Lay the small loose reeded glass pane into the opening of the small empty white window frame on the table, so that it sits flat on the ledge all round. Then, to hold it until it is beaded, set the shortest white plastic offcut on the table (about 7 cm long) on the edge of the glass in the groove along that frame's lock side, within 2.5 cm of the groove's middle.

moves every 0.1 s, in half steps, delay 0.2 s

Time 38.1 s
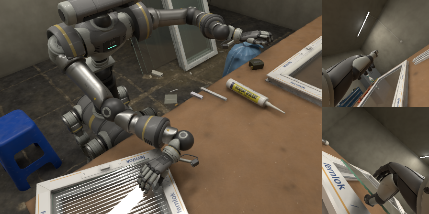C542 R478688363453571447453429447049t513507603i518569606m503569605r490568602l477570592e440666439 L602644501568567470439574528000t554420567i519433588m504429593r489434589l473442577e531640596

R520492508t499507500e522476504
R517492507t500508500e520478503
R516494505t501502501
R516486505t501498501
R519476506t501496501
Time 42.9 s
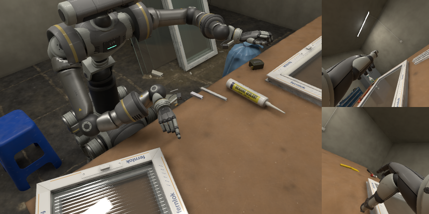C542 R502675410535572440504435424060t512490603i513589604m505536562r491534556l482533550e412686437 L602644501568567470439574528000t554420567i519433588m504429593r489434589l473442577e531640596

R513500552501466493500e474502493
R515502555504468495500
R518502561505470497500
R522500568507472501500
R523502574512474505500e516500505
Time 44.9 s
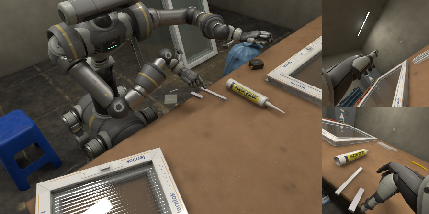C542 R528684496531593521574491433060t512490603i513589604m505536562r491534556l482533550e443675451 L602644501568567470439574528000t554420567i519433588m504429593r489434589l473442577e531640596

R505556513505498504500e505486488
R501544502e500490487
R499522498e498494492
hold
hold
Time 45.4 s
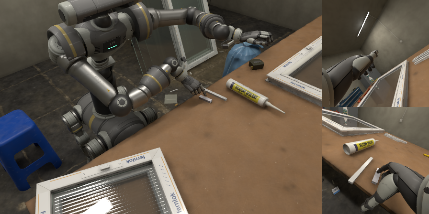C542 R530699502524593528576500435060t512490603i513589604m505536562r491534556l482533550e445670449 L602644501568567470439574528000t554420567i519433588m504429593r489434589l473442577e531640596

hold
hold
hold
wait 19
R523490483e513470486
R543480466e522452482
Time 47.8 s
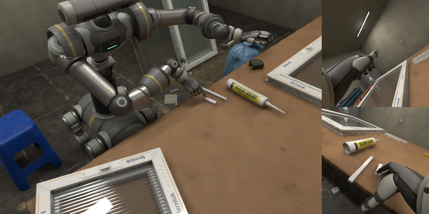C542 R530699502524593528576500435060t512490603i513589604m505536562r491534556l482533550e445670449 L602644501568567470439574528000t554420567i519433588m504429593r489434589l473442577e531640596

R549484461e518462491
R544498463e514468493
R544512463500498500500e517468493
R541518467e513480500
R524514481e506494503
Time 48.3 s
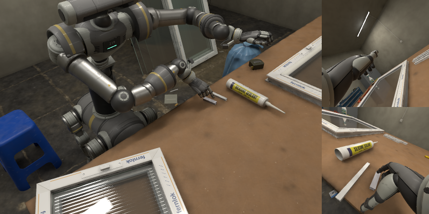C542 R540697494524593528576500435060t512490603i513589604m505536562r491534556l482533550e449661446 L602644501568567470439574528000t554420567i519433588m504429593r489434589l473442577e531640596

hold
R500500500
hold
hold
hold
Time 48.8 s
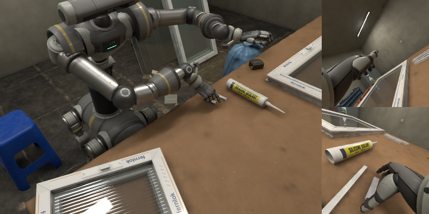C542 R545699490524593529577500436060t512490603i513589604m505536562r491534556l482533550e451659446 L601644501568567470439574528000t554420567i519433588m504429593r489434589l473442577e531640596

hold
hold
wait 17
R500516500t500506502i499492502
R499532498t500510502i499489502
R499526498t500513501i500487501
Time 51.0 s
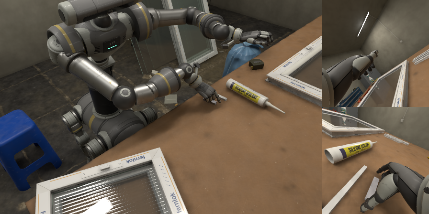C542 R546700490524593528577500436060t512490603i513589604m505536562r491534556l482533550e451659446 L602644501568567470439574528000t554420567i519433588m504429593r489434589l473442577e531640596

Rt500512500i500488500
Rt499511500i500488500
Rt499512500i500494500
Rt499505501i500494501
Rt500512501i501487500m500500498r500500498l501500498
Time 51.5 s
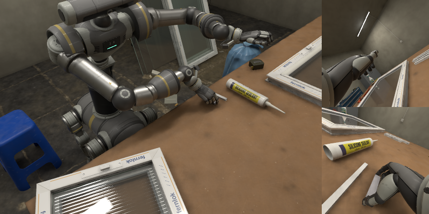C542 R545703490524593529577500436043t514500604i513576605m505536562r491534556l482533550e450661447 L601644501568567470439574528000t554420567i519433588m504429593r489434589l473442577e531640596

Rt499519500i501480499m500500497
Rt499521500i501479499r500500497
R500506500m500500497l501500498
R500494500m500500497r500500498
R499476498t500521499r500500498l500500498
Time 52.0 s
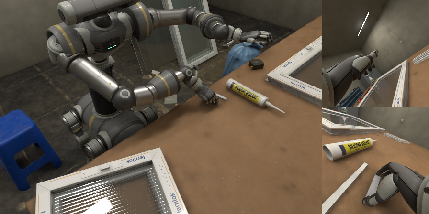C542 R545703490524593529577500436042t514500605i513574605m505536560r491534553l482533548e451661447 L601644501568567470439574528000t554420567i519433588m504429593r489434589l473442577e531640596

R494450492e500474482
R485434485i502480498m500500497r500500498l500500498e496464471
R479424482e497444459
R478430480r500500498l500501498e497442459
R487456489e496464475
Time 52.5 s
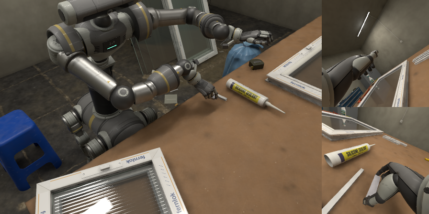C542 R543692487524593528577500436041t513501604i513574605m505536556r492533551l482533546e450656443 L601644501568567470439574528000t554420567i519433588m504429593r489434589l473442577e531640596

R496484497m500501499r500501498l500501498
hold
hold
R476498476491490491500
R451496453482482482500t502521500i501481498m500501499r500501499l500501499
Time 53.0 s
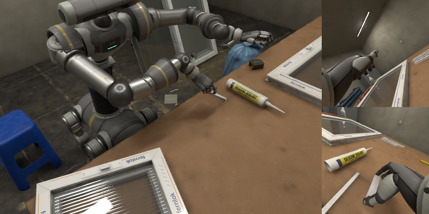C542 R541684485524593529577500436042t513501604i513573605m505537554r492534548l482534543e450648438 L602644501568567470439574528000t554420567i519433588m504429593r489434589l473442577e531640596

R439496444478480480500e428498432
R441494447478480480500e426494437 L500500500
R442494449476478481500e420494442
R440496446476478481500e416496447
R440496446478480480500e411498451
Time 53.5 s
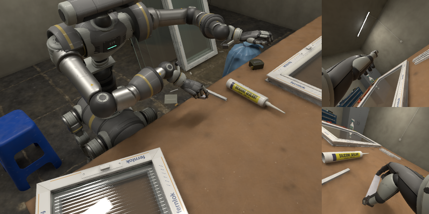C542 R528682473535592517584477451042t514501605i512574605m505538553r492535547l481535542e436648424 L602644501568567470439574528000t554420567i519433588m504429593r489434589l473442577e531640596

R441496447478480480500e408498458
R443496446478478480500e405498464
R442496445478478480500e401498470
R442496445478480480500e399498479
R441496447478480480500
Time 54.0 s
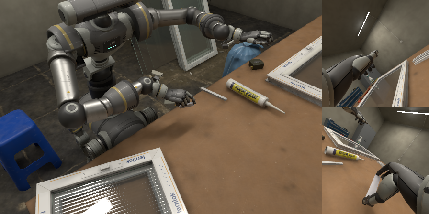C542 R513681457550586507585452476042t514501605i512574605m505538553r492535547l481535542e411647412 L602644501568567470439574528000t554420567i519433588m504429593r489434589l473442577e531640596

R440496446479480482500
R441498443481480485500
R440498441484480490500
R436496439487482496500
R435496437492484502500
